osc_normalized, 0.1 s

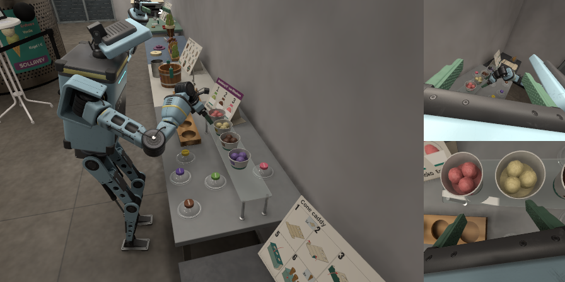R 530 -84 210, 47 22 -86, 43 -90 0, 110. L 300 329 652, 56 -82 -8, -82 -57 10, 110. Base. Camera 491 -1305 915, 5 82 -58, 100 -6 0

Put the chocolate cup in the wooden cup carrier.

[0.073, -0.129, 0.013, -0.004, 0.005, -0.058, -1.00, 0.000, 0.000, 0.000, 0.000, 0.000, 0.000, -1.00, 0.000, 0.000, 0.000]
